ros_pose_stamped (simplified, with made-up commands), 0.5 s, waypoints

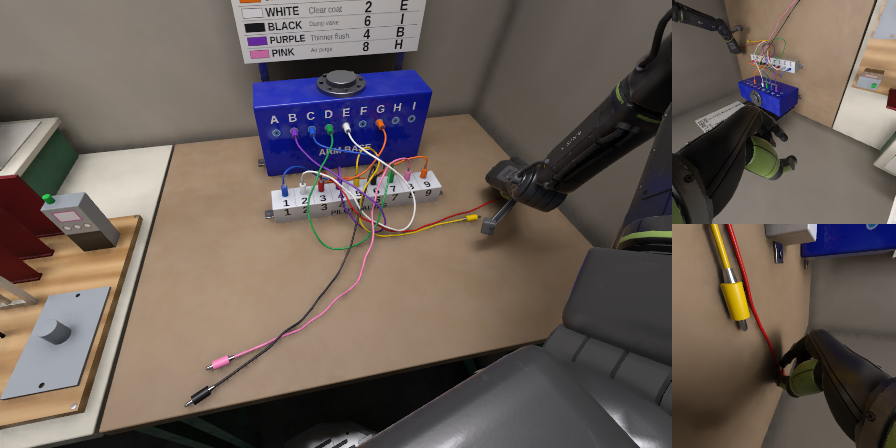R 386 -638 14, -2 -72 -70, 100 -1 -1, 1, tips 14 37 124, 16 62 126, 7 44 67, -10 41 60, -21 41 54. L 634 165 483, 81 2 -59, 38 75 54, 14, tips 15 -26 124, 15 -68 126, 6 -43 74, -10 -40 66, -21 -39 60. Base. Head -26 49. Camera 93 -36 506, 59 -29 -75, -44 -90 0
right_pose: {position: {x: 0.3864, y: -0.6376, z: 0.0139}, orientation: {x: 0.652, y: 0.651, z: -0.280, w: 0.269}}
right_gripper: {position: 0.0009}
right_thumb: {thumb_x: 0.0136, thumb_y: 0.0368, thumb_z: 0.1242}
right_index: {index_x: 0.0160, index_y: 0.0615, index_z: 0.1258}
right_middle: {middle_x: 0.0066, middle_y: 0.0440, middle_z: 0.0673}
right_ring: {ring_x: -0.0095, ring_y: 0.0406, ring_z: 0.0596}
right_little: {little_x: -0.0212, little_y: 0.0405, little_z: 0.0539}
left_pose: {position: {x: 0.6342, y: 0.1648, z: 0.4825}, orientation: {x: 0.312, y: 0.836, z: 0.166, w: 0.420}}
left_gripper: {position: 0.0143}
left_thumb: {thumb_x: 0.0151, thumb_y: -0.0261, thumb_z: 0.1242}
left_index: {index_x: 0.0152, index_y: -0.0676, index_z: 0.1255}
left_middle: {middle_x: 0.0062, middle_y: -0.0432, middle_z: 0.0740}
left_ring: {ring_x: -0.0095, ring_y: -0.0400, ring_z: 0.0658}
left_little: {little_x: -0.0214, little_y: -0.0388, little_z: 0.0598}
base: {forward: 0.0000, left: 0.0000, turn_left: 0.000}
head: {pan: -0.452, tilt: 0.851}

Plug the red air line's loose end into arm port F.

right_pose: {position: {x: 0.3872, y: -0.6368, z: 0.0115}, orientation: {x: 0.652, y: 0.651, z: -0.281, w: 0.269}}
right_gripper: {position: 0.0147}
right_thumb: {thumb_x: 0.0147, thumb_y: 0.0259, thumb_z: 0.1242}
right_index: {index_x: 0.0156, index_y: 0.0672, index_z: 0.1257}
right_middle: {middle_x: 0.0066, middle_y: 0.0440, middle_z: 0.0718}
right_ring: {ring_x: -0.0096, ring_y: 0.0406, ring_z: 0.0629}
right_little: {little_x: -0.0213, little_y: 0.0390, little_z: 0.0577}
left_pose: {position: {x: 0.6341, y: 0.1649, z: 0.4827}, orientation: {x: 0.312, y: 0.836, z: 0.167, w: 0.420}}
left_gripper: {position: 0.0140}
left_thumb: {thumb_x: 0.0159, thumb_y: -0.0254, thumb_z: 0.1244}
left_index: {index_x: 0.0151, index_y: -0.0679, index_z: 0.1253}
left_middle: {middle_x: 0.0063, middle_y: -0.0432, middle_z: 0.0741}
left_ring: {ring_x: -0.0096, ring_y: -0.0400, ring_z: 0.0657}
left_little: {little_x: -0.0214, little_y: -0.0388, little_z: 0.0596}
base: {forward: 0.0001, left: 0.0000, turn_left: 0.000}
head: {pan: -0.450, tilt: 0.851}
